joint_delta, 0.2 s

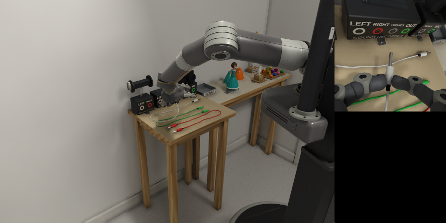R joints -86 70 -50 91 -6 34 135, 595 371 78, 62 -34 -71, -3 -91 41, 6, tips 0 -17 158, 30 103 173, 0 12 161, -30 102 172. Torso joints 791. Camera -629 768 703, 85 -24 -47, -29 -96 -4

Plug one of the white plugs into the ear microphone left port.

R483514505468475503464494t500516490i500501500m500475483r500501500
